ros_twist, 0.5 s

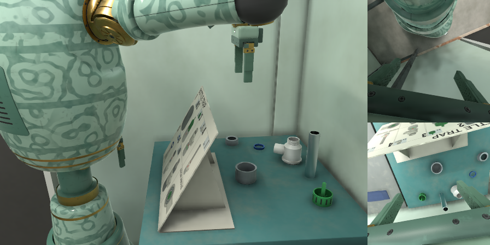R 290 -411 354, -1 0 -100, 80 60 -1, 110. L 203 77 -4, 0 -1 -100, 0 100 -1, 110. Base. Camera -464 -767 537, 75 56 -36, 58 -81 -4

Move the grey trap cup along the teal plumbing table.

right_twist: {linear: {x: 0.000, y: 0.000, z: 0.000}, angular: {x: 0.00, y: 0.00, z: 0.00}}
right_gripper: {position: 0.110}
left_twist: {linear: {x: 0.000, y: 0.000, z: 0.000}, angular: {x: 0.00, y: 0.00, z: 0.00}}
left_gripper: {position: 0.110}
cmd_vel: {linear: {x: 0.054, y: 0.002}, angular: {z: 0.192}}
